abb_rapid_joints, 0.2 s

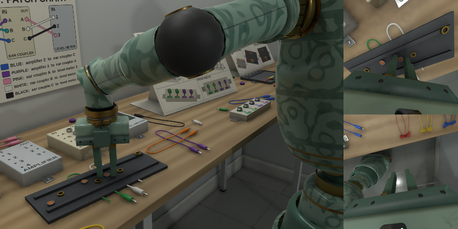R joints 125 100 -104 134 138 -124 63, 308 -414 193, 1 1 -100, 26 -97 -1, 25. L joints 108 112 -121 111 102 -84 -3, 256 559 24, -1 0 -100, -50 -87 0, 19. Torso joints 286. Base. Camera -366 832 405, 76 -55 -35, -59 -81 0
T_ROB_R: MoveAbsJ [124.6,100.3,-104.3,134.0,137.8,-124.0,63.0], vmax, fine, tool0;
T_ROB_R: g_MoveTo 24.6;
T_ROB_L: MoveAbsJ [107.7,111.9,-120.6,111.3,102.3,-83.9,-3.5], vmax, fine, tool0;
T_ROB_L: g_MoveTo 19.1;
Set_torso [286.2];
Set_base [0.0,0.0,0.0];

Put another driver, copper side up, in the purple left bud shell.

T_ROB_L: MoveAbsJ [107.6,111.8,-120.5,111.3,102.4,-84.0,-3.4], vmax, fine, tool0;
T_ROB_L: g_MoveTo 15.1;
Set_base [0.0,0.1,0.0];
